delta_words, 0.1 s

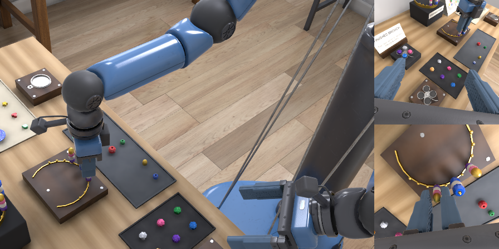R -118 787 604, 0 100 0, -30 0 95, 17. L 174 638 410, -82 53 23, 27 0 96, 94. Base. Camera 861, 9 72 69, 99 -12 0

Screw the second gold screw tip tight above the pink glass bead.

R right 1 up 1 ccw 11 close 10 L right 0 B500500500
